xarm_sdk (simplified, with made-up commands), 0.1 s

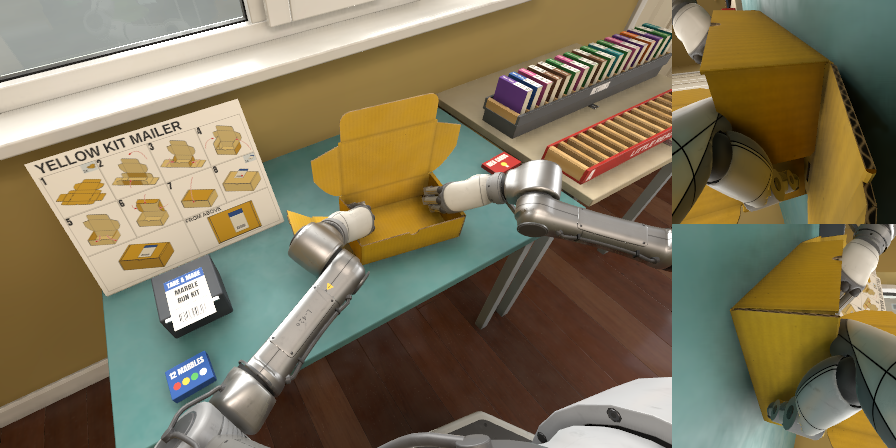R 639 -113 28, 78 -3 -62, 4 100 1, 6, tips 17 41 134, 24 62 134, 6 63 134, -11 64 131. L 663 115 25, 83 -3 -56, 4 100 1, 0, tips 18 -45 133, 24 -58 136, 6 -56 135, -11 -55 130. Base. Camera 120 288 649, 64 -17 -75, -33 -94 -7
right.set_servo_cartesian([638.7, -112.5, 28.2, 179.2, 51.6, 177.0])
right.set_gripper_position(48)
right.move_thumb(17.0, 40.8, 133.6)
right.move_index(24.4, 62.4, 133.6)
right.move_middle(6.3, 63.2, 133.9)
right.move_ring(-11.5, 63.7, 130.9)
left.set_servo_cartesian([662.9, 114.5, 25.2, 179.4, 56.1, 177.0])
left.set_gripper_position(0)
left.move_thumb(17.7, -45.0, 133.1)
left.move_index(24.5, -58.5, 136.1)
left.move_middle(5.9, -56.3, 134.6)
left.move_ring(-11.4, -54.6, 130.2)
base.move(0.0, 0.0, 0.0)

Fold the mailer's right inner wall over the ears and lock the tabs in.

right.set_servo_cartesian([641.1, -114.9, 10.5, 179.6, 54.9, 177.7])
right.set_gripper_position(47)
right.move_thumb(17.4, 41.7, 133.0)
right.move_index(24.0, 63.2, 133.5)
right.move_middle(6.3, 63.9, 133.8)
right.move_ring(-11.4, 64.4, 130.7)
left.set_servo_cartesian([665.8, 115.3, 14.0, 180.1, 60.1, 177.0])
left.move_thumb(22.3, -82.9, 111.1)
left.move_index(19.9, -32.5, 123.2)
left.move_middle(5.8, -46.7, 128.9)
left.move_ring(-11.0, -51.5, 129.2)
